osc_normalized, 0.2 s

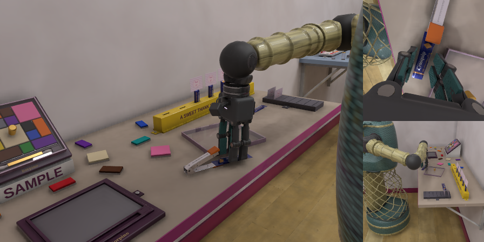R 461 117 29, 0 6 -100, 100 3 0, 38. Base. Camera -159 508 388, 87 -35 -35, -40 -92 -5

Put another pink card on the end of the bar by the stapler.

[0.076, -0.093, 0.133, -0.002, 0.000, 0.030, 0.32, 0.000, 0.000, 0.000]
